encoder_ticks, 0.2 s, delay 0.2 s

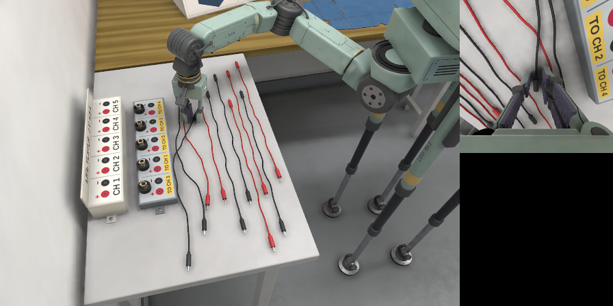R joints 55 101 -81 94 -79 98 -28, 751 -68 18, 0 -1 -100, 93 -37 1, 20. Torso joints 570. Base. Camera 728 667 772, -7 -61 -79, -99 12 0
2675,3196,1128,3113,1150,3167,1730,20,570,0,0,2048

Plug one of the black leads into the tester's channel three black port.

2671,3195,1126,3107,1152,3171,1728,8,570,0,0,2048
